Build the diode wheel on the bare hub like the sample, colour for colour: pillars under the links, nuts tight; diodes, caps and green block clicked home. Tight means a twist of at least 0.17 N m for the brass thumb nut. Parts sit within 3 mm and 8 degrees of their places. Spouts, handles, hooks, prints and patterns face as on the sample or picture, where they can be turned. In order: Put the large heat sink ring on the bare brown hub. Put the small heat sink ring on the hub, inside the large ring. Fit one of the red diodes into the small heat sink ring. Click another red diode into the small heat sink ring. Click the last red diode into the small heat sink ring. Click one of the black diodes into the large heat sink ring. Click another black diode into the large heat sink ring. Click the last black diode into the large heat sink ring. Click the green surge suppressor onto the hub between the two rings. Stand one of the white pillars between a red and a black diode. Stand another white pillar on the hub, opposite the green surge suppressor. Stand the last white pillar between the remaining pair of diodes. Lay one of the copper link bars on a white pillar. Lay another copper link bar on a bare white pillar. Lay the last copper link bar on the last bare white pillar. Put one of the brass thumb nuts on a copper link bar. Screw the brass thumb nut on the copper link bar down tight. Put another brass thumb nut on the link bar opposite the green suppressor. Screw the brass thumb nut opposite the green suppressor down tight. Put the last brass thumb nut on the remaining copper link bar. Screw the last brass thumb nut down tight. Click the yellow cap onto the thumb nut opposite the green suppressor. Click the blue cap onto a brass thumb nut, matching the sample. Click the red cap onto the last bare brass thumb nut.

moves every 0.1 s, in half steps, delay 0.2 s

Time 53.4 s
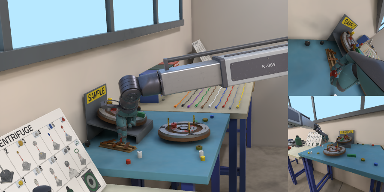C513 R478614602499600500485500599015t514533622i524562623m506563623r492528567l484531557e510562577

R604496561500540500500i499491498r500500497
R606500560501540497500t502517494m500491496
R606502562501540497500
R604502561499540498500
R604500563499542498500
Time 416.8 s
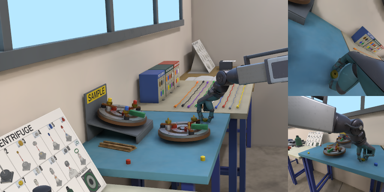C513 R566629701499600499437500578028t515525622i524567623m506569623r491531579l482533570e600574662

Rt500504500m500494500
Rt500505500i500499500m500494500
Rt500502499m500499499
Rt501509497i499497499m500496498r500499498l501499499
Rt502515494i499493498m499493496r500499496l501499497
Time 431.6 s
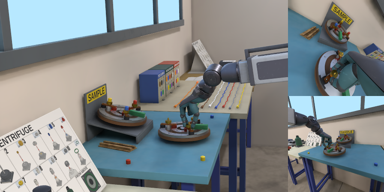C513 R539614630500600498439501580016t514531622i524563623m506562623r492528566l483530558e583560602

R496500501501604497500t504517494r499501497l501500500
R496500501501604497500
R496500501501602497500
R496500501499602496500
R496500501499602496500
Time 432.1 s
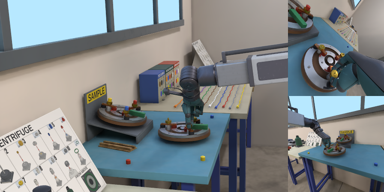C513 R539614630498600499533501595016t514531622i524562623m506562623r492529564l483531557e561561595

R496500501499602496500
R496500501499592496500
R497500503499578498500
R499500503499548498500
R499500503497518499500
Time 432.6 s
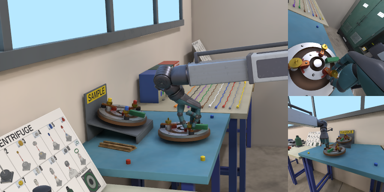C513 R539614630499600500595501532016t514531622i524563623m506562623r492529564l483531557e539561607

hold
hold
R498500501499496498500t502510497i499495499m500494498r500500499l500501500
R498500501499494498500t500501500i500499500m500499500r500500499l500501500
R499500503500490500500t500499500i500501500m500501500r499500500l500499500
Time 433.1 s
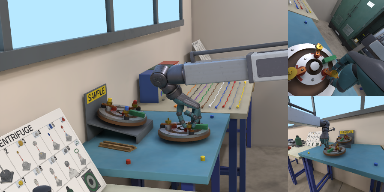C513 R539614630499600500598501518016t514531622i524562623m506562623r492529564l483531557e536561612

R499500503500484500500r500500501l500499500
R498500501500470500500t500500499i500501500m500501500r500500501
R498500501500452500500t500499500i500501500m500501500r500500499
R499500503500426500500t500496500i500504500m500504500r500500499
R499500503500406500500i500505499m500507499r500501506l501499505
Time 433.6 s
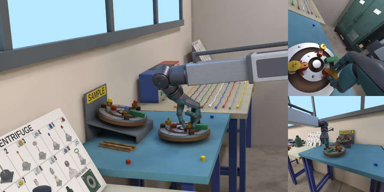C513 R539614630499600500593501537020t514529622i524565623m507564624r492529565l482530556e537561609

R500500500500398500500t501498500i500503500m500506499r500501507l500501509
R500500500500396500500m500502500r500501505l500501506
R500500500503396501500m500499500r500501503l500502508
R500500500501396502500r499501503
R500500500501396502500r499501503l500501506
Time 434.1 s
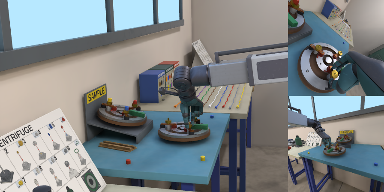C513 R539614630500600499529501596029t515526622i524569623m507570623r492530571l482531563e555561596

R501500502501396502500r499501503l500501502
R502500499501398502500r500501502l500501502
R501502502499398503500t499500500r500500502l500501502
R501502502499402503500
R499500504499406503500
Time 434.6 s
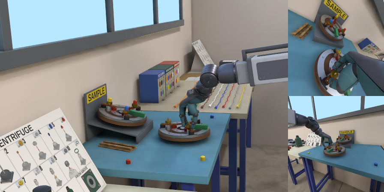C513 R539614630501600500444501583028t516526622i524569623m507569623r491531577l482532569e579560599

R499500503498402501500l501500501
R499500503498398501500
R497500503496396501500
R496500501496394501500
R498498501496394501500
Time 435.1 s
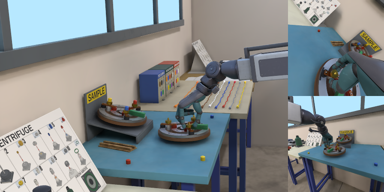C513 R539614630501600501400501494028t515526622i524569623m507569623r491531578l482532571e586560617

R498498501496394499500
R499500503497396499500
R499500503497394499500
R498500501497396497500
R498500501497396497500
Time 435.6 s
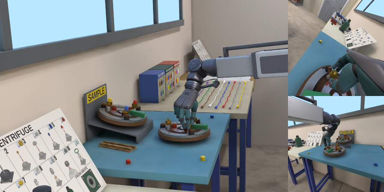C513 R539614630499600502450501413028t515526622i524569623m507569623r491531579l482532571e571561638

R498500501497404497500
R498498501499416496500
R498498501499444498500
R498500501499476498500
hold
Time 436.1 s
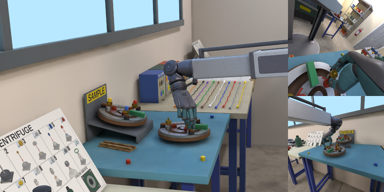C513 R539614630499600500534501406027t516527622i524569623m506569623r491531579l482532571e548561641

Rt499498501
Rt499499501i499497500m500499500
R498500501499502498500t499503500i499493499m500496500
R498500501500504500500t499504500i500492499m500495500
R499500503500506500500t500505500i500494499m500495500
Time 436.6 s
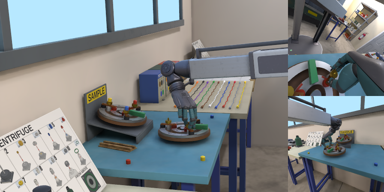C513 R539614630500600500539500408025t515528622i524567623m506568623r491531579l482532571e545561640

R501500502500508500500t501500500i500499500m500495500
R500500500498512501500t500499500i499500500m500495500
R500500500500516500500t501505498i499497499m500499499r500500499
R499502503500530500500t502513496i499494499m500497498r500499496l501500497
R499502503500550500500t502513496l502499496
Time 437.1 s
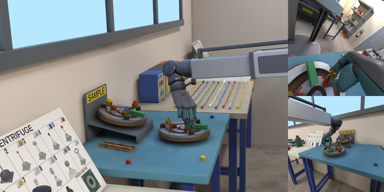C513 R539614630499600500531500405020t514529622i524564623m507562623r491531579l482532571e547561641

R500500500500572500500t502513496i499493499m499495498r500499496
R500500500500590500500t502514495i499492498m499493497r500499496l502500496
R500500500501600502500t503516495i499492498r500499496l501499496
R500502500501602502500t504518494i498491498m500493497r500499496l501499496
R500502500501604502500r500499496l501499496
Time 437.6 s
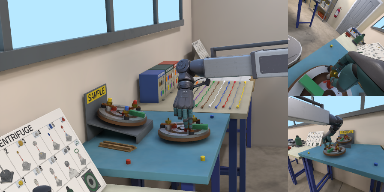C513 R539614630501600500469500405016t514531621i524563623m506562622r492530574l483531565e560561643

R500500500501604502500r500499496l501500497
R499500498501604502500r500499496l501500497
R499502498501602502500r500499496
R500502500501602502500
R499500498502602499500i499491498r500500496l500501499
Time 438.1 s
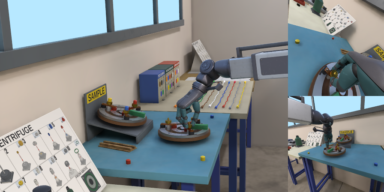C513 R539614630501600500407500463016t513531622i523562623m506562622r492529569l484530560e582561629

R497500499502602499500
R497502499503600501500
R497500499502598499500
R497500499502600499500
R497502499504602499500
